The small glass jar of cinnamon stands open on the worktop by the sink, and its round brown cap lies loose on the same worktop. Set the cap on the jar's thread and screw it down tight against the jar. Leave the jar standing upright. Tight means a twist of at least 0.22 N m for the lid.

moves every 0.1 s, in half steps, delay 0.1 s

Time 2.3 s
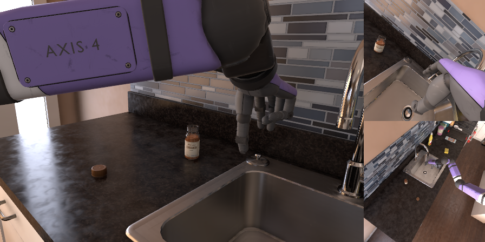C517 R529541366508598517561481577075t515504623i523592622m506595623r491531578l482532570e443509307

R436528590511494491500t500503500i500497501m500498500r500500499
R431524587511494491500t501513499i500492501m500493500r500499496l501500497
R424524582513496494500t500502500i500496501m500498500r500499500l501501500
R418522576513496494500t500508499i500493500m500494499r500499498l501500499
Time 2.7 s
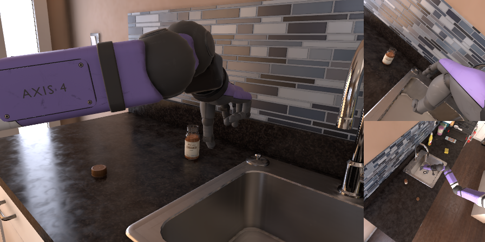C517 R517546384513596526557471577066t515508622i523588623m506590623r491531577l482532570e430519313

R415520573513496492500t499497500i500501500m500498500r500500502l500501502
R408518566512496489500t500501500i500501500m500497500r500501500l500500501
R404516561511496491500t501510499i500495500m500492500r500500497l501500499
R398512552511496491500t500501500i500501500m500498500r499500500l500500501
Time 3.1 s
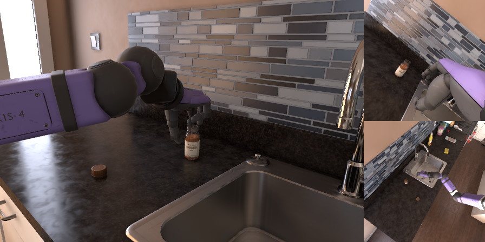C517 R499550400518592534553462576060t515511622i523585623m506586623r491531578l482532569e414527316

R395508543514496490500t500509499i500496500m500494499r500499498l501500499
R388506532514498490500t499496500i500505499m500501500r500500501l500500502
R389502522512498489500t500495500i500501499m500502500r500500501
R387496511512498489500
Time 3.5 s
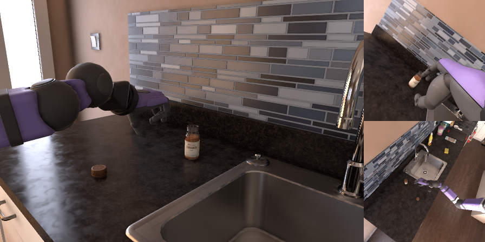C517 R478551409523587543548452573048t515518622i523582623m506580622r491531577l482532569e396533312

R387492498512498489500t500496500
R392488487510500489500
R408486480509500491500
R433486480507500492500
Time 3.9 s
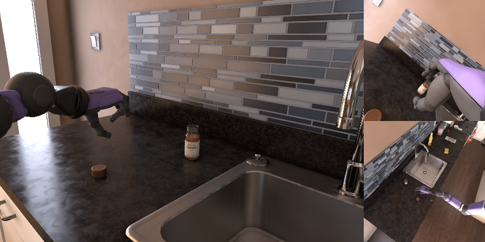C517 R456550409529582549544443569058t515512622i523584623m506583623r491531578l482532570e379536301

R457492484504500495500
R477494492
R491498497
hold
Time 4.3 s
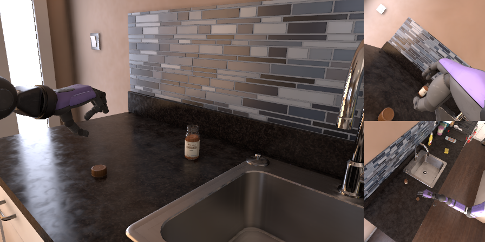C517 R445547406532579552541439567058t515512622i523584623m506583623r491531578l482532570e372536293

hold
R500502500
R500512500e500510500
R500528500e500528500
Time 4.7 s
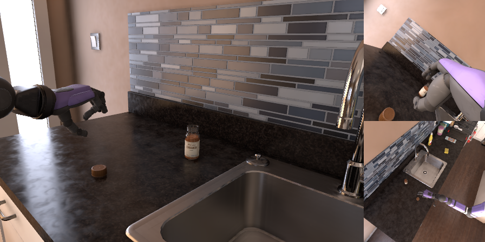C517 R445548406532579552541439567058t515512622i523584623m506583623r491531578l482532570e372536293

R500544500e500542500
R500554500e499546497
R502552501e499544497
R500546500e500544500
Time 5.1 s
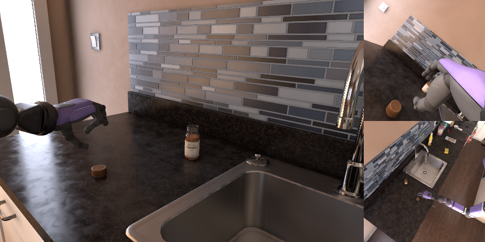C517 R445557406532579552541439567058t515512622i523584623m506583623r491531578l482532570e372543293

R500542500e500544500
R500540500e500544500
R500528500e500540500
hold
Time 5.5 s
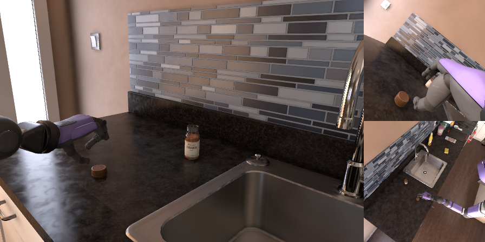C517 R445566406532579552541439567058t515512622i523584623m506583623r491531578l482532570e372552293

hold
hold
hold
hold
R501504503492500504500
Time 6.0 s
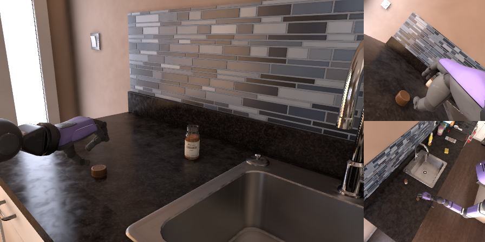C517 R445566406532579552541439567058t515512622i523584623m506583623r491531578l482532570e372555293

R502506507484500509500
R504506514476500515500
R505508516470500520500
R504512518468500521500
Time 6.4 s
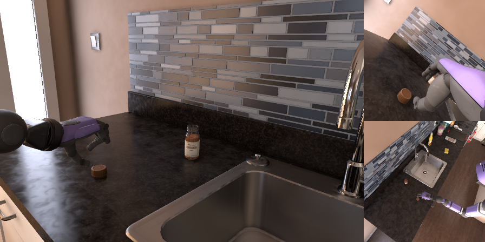C517 R445567407527585544545448573058t515511622i523584623m506583623r491531578l482532570e375555296

R503514518468500521500
R503516518468500519500
R504520518468500519500
R504524518468500519500
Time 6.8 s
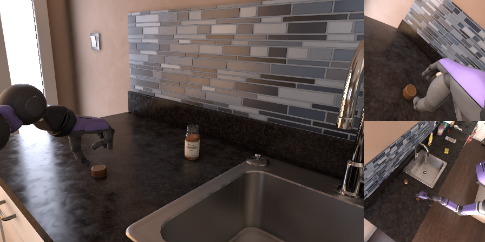C517 R446571410514596524551472582058t515511622i523584623m506583623r491531578l482532570e383554308

R505530516471500518500
R506536515477500513500
R504542512484500509500
R502536507492500506500
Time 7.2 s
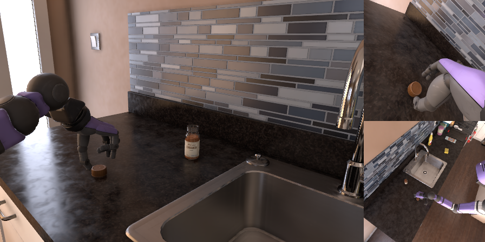C517 R446577413503600504553495585058t515511622i523584623m506583623r491531578l482532570e390552318

R501526503
R500514500
hold
hold
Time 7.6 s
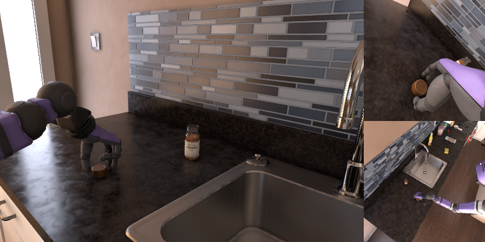C517 R446582413500600500553500585058t515511622i523584623m506583623r491531578l482532570e391552320

Rt500503500i500492500m500496500
Rt500504500m500495500
hold
Rt500503500i500495500m500496500
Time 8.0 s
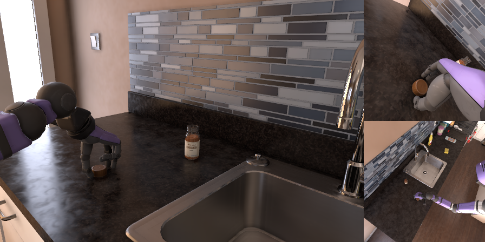C517 R446583413500600501553499585051t515513622i523579623m506581623r491531578l482532570e391552320

Ri500495500m500496500
Rt500502500m501496500
Rt500502500i500497500m501496500
Rt500503500i500497500m500496500
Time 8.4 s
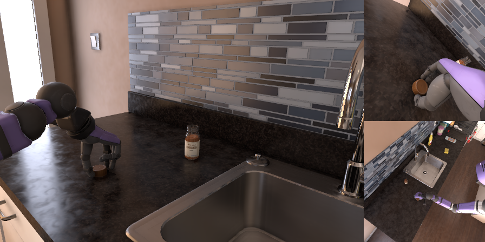C517 R446583413500600501553499585043t515517622i523573623m506576623r491531578l482532570e391552320

Rt500504500m500496500
Rt500504500i500497500m500496500
Rt500505500m500496500
Rt500499500i500502500m500496500
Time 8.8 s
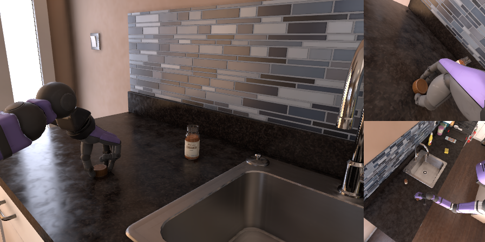C517 R446583413500600501553499585036t515519622i524570623m506571623r491531578l482532570e391552320

Rt500499500m500496500
Rt500503500i500500501m499500500
Rt500510498i500496500m500499499r500500498l501500499
Rt501513498i500495499m500498499r500499496l502499496
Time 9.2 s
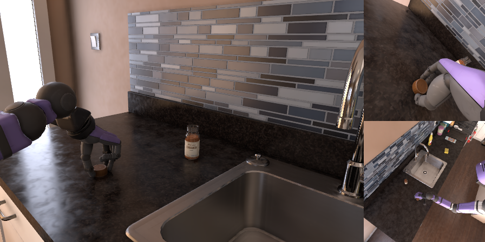C517 R446583413500600501553499585036t515520622i524572624m506568623r491531578l482532570e391552320

Rt500510498m500496499
Rt501510498i499494499m500494498r500499496l502500496
Rt501511497i499493499m500493498r500499496l502500496
Rt501513497i499492499m500493498r500499496l501500496
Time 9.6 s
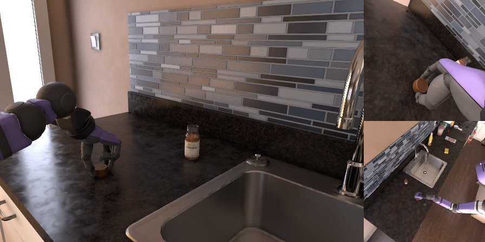C517 R446583413500600501553499585032t515523622i524571623m506568623r491530574l483531565e391552320

Rt501514497i499492499m500492498r500499496l501499496
Rr500499496l500499496
Rr500499496
R502496501r500499496l500500498
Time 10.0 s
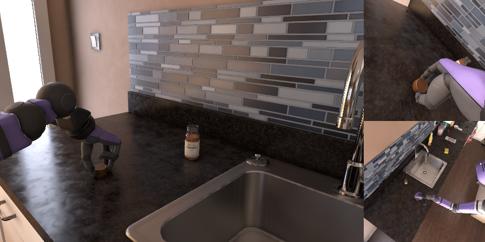C517 R446583413500600501553499585032t515522622i524570623m506568623r492529570l484530560e391552320

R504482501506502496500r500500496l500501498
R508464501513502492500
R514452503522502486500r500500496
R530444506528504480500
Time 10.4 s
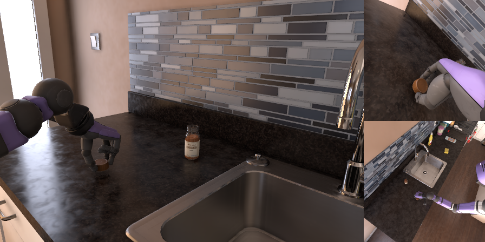C517 R448578414504600507553492584032t515522622i524570623m506568623r492528566l483531557e390552319

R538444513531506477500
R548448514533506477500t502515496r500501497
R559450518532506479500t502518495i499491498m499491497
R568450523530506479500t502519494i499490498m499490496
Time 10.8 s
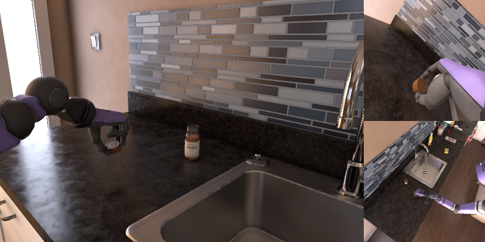C517 R457567417520594527553466578032t515522622i524570623m506568623r492529565l483531557e389553315

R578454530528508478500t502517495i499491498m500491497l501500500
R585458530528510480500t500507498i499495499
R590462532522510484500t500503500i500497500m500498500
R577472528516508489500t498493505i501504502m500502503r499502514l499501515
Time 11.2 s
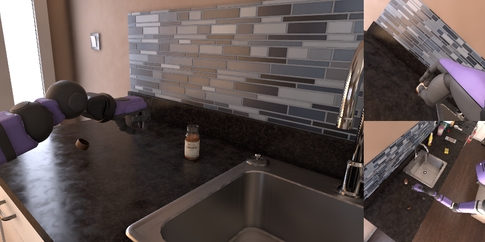C517 R473557423534583543551445566006t517539617i523561621m506558620r492529564l483531556e393552318

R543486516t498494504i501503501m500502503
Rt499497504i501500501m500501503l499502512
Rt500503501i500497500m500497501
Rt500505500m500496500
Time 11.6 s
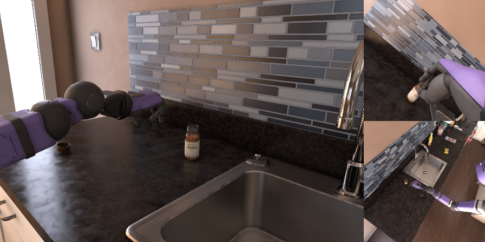C517 R481554426538580546551440562012t515535622i524562623m506560623r491531578l482532570e398550322

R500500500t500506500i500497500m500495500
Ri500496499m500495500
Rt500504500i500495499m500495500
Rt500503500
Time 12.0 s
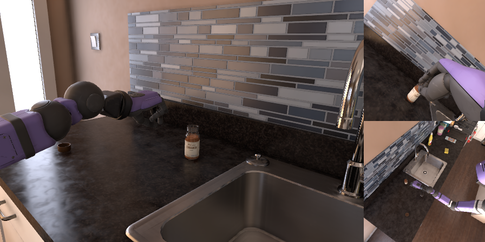C517 R481554426538580546551440562000t515541622i524557622m506553623r491531578l482532570e397550322

Rt499497501i500505501m500496498
Rt499481504i500521503m499491491
Rt498463503i496535501m499486478
Rt501462501i493538497m499487469
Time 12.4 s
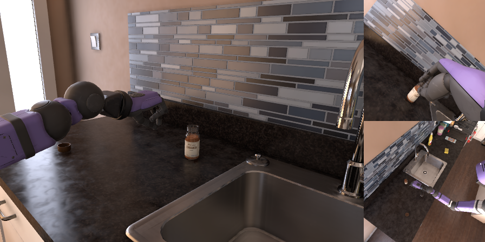C517 R481554426538580546551440562011t515532625i524569624m505546618r491531578l482532570e397550322

Rt501467497i495523497m501494473
Rt501479496i495515496
Rt500489497
Rt500495498
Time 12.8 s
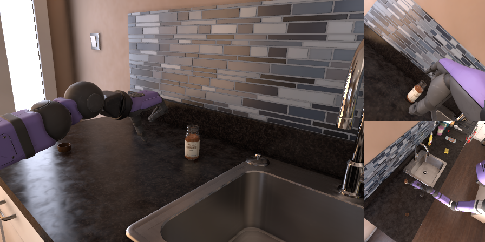C517 R481554426538580546551440562061t515493623i517601620m506536587r491531578l482532570e397550322

R497500501499500502500t500501499i499499500
R484500505499496508500t500504501i500495502m500499499r500500498l501500499
R465498511501492517500t500503500i500498501m500499500r500500499l501500500
R448500516500490525500t500504500i500498501
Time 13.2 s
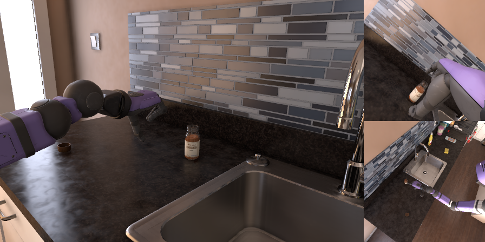C517 R479554427535581547552442563060t515493622i516600620m506536586r491531578l482532570e398550322

R439500520498488531500t500502500
R434500522497486535500t500506501i500494502m500499497r500499497l501500498
R432500521499486535500t500504500i500496501m500501500r500501500l500500501
R431504523499486535500i500496501m500501501r500500501
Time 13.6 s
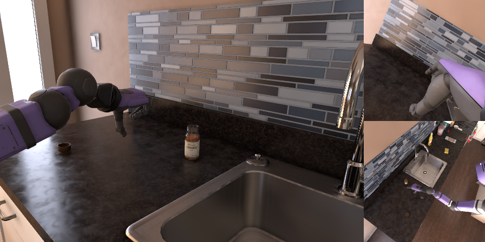C517 R466554431512587548558454568053t515498623i516596621m506535585r491531577l482532569e398549323

R429508523499486535500t499502499i499495501r500500501
R431506523499486535500t499503500
R431508523499486535500t500504500i500496501
R430510525499486535500t500504500i500495501
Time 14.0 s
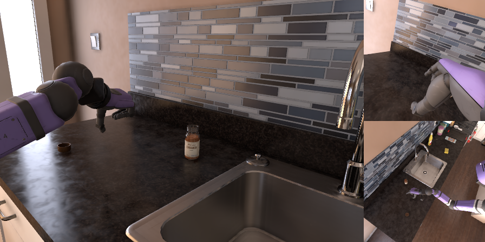C517 R450556436487587547560469574048t515501622i515591622m506536587r491531578l482532570e401548326

R428514526499486535500t500507500i500495501
R426518526499486535500t500503500i500495501
R426520526499486535500t500503500
R425526528499486535500
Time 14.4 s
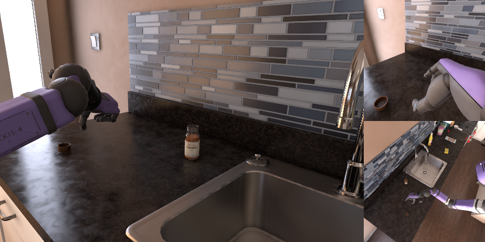C517 R435558441462581544559485579039t515507622i515585623m506536587r491531578l482532570e404545330

R425534530499486534500t500502500
R432542526499488529500t500502500
R444546521499490523500t500502500
R463540515500494513500i500497500
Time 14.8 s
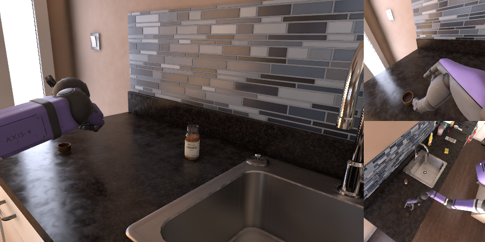C517 R419565446441571539554498584037t515509622i515585623m506536587r491531578l482532570e405544334

R480532510t500504499i500493500m500499496r500499496l501500497
R492518504t500501500i500499500m500499500r500500499l501501500
Ri499502500m500500501
R500500500500500500500t500499500i499504500
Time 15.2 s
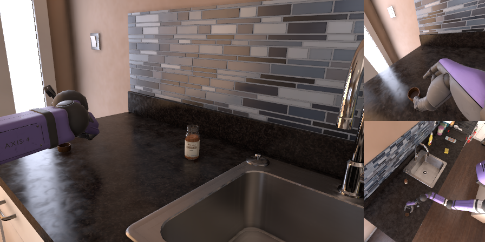C517 R415571448438569538552500585032t515512622i516581623m506536585r491531577l482532569e403544334

hold
R498502499l500500501
R490510505501500503500
R482520509
R475534511503500503500
